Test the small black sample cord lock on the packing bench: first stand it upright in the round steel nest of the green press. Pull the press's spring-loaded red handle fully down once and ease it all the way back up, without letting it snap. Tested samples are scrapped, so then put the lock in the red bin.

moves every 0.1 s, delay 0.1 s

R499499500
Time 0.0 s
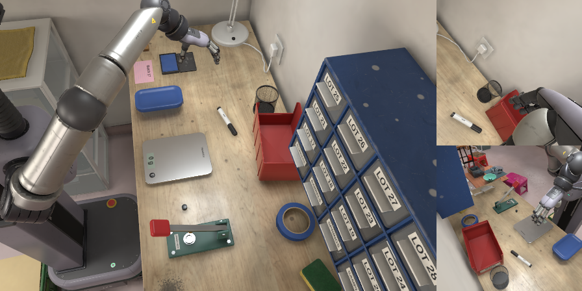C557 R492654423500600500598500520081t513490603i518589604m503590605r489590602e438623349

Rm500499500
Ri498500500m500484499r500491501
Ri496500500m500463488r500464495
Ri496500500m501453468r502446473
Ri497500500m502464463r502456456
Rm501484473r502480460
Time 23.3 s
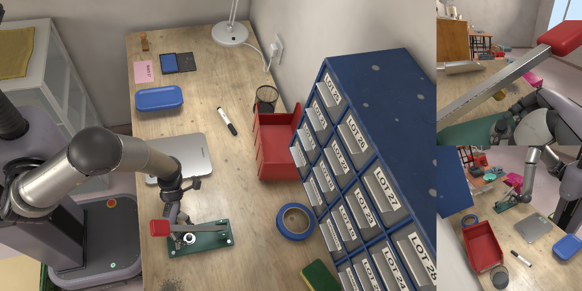C557 R487720315556574463445500416013t513521605i512557606m506536562r492534555e448625327

R500500501t500504500i501493500
Rt500504500
Rt500504500i500498499
hold
Rt500504499i501491498
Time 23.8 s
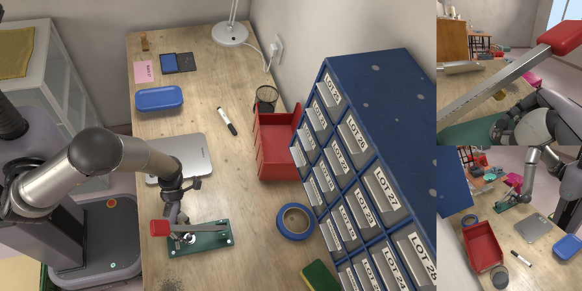C557 R487720315556574463445500417006t513526605i513553606m506536562r492534555e449625327

Rt500506498i502487497m500500497r500500498
hold
Rr500500497
R500498502m500500497
R500492502r500500498
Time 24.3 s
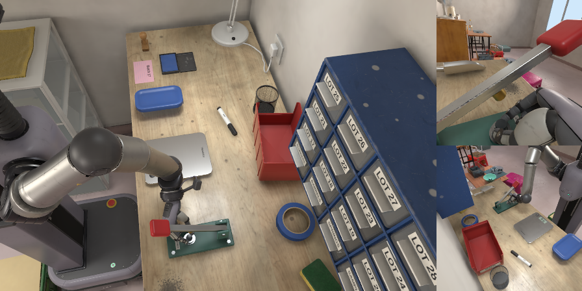C557 R487720315556574463445500417005t513526604i513552606m506537559r492534553e449625327

R499484504500499500500m500500497r500500498
R495475511500498500500
R494471519500495501500t501505499i501493498m500500498r500501498
R508473530501489503500t501504499i501495498r500501499
R526479539501483505500t501505499m499500500r500501500
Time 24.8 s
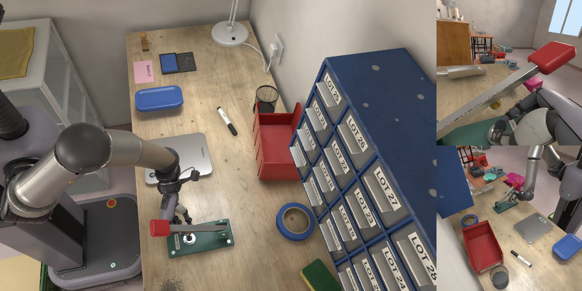C557 R486712319557575465448500415006t513525605i513549606m506537556r492534550e445621326

R541485545501478506500m500500501e501503511
R546488547501476506500i500495499r500500501e505507513
R547488548501476506500
R546487547501476506500
R545486548500476506500t500507498i501493498
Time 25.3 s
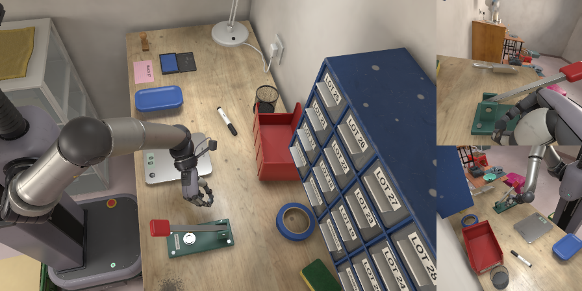C557 R503706338557580485477498403006t513525605i513550606m506537556r492535550e445622330

R543484548499476506500r500500499
R541481550499476506500t500508498i501492498m500500499
R538478550499476506500t501508498i501491497r500501498
R533477548498477505500m500501498
R528477545498479505500
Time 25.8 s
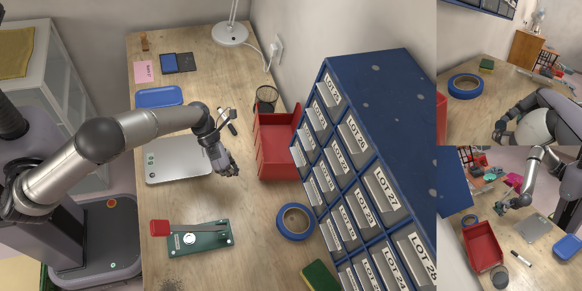C557 R521699359551586503512497401005t513525604i513549606m506537556r492535549e449627334

R521479538498483504500
R515484529499487503500
R509490517500492501500
R504495508500496500500t501505499i501494499
Ri501495499m500499501r500499501
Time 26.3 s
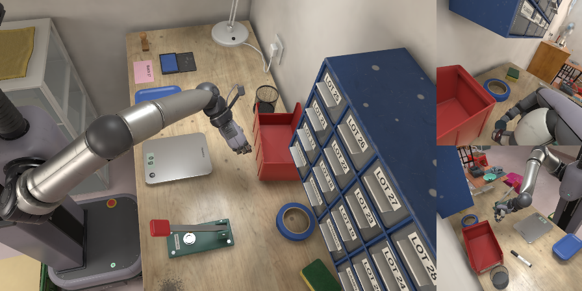C557 R529692373545588511532496405006t513525604i513549606m506538555r492536548e451632339

R499499500m500499502
Rr500499502
hold
hold
R505499501499495502500
R511498503497489504500
